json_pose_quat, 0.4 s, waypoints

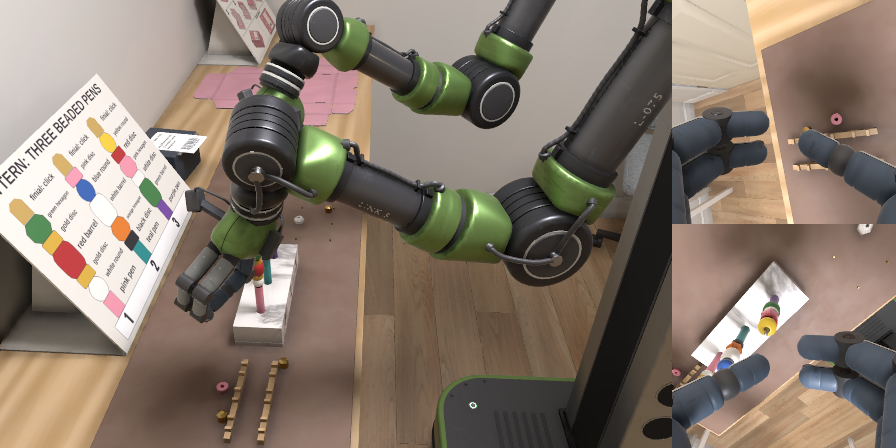R 556 64 188, 0 0 -100, -65 -76 -1, 18, tips 0 -18 129, 12 17 131, -12 17 131. L 613 324 162, 46 34 -82, -27 -83 -49, 19, tips 0 18 130, 12 -18 131, -12 -18 131. Base. Camera 423 858 666, 5 -82 -57, -100 -6 0
{"right": {"position": [0.556, 0.064, 0.188], "rotation": [0.003, -0.939, 0.345, 0.000], "gripper": 0.018, "thumb": [0.000, -0.018, 0.129], "index": [0.012, 0.017, 0.131], "middle": [-0.012, 0.017, 0.131]}, "left": {"position": [0.613, 0.324, 0.162], "rotation": [0.221, -0.935, 0.193, -0.198], "gripper": 0.019, "thumb": [0.000, 0.018, 0.130], "index": [0.012, -0.018, 0.131], "middle": [-0.012, -0.018, 0.131]}, "base": [0.000, 0.000, 0.000]}

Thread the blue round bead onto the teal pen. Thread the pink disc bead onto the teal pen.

{"right": {"position": [0.520, -0.056, 0.133], "rotation": [0.002, -0.935, 0.354, 0.001], "index": [0.012, 0.017, 0.130]}, "left": {"position": [0.623, 0.318, 0.137], "rotation": [0.311, -0.727, 0.573, -0.215], "middle": [-0.012, -0.017, 0.130]}}
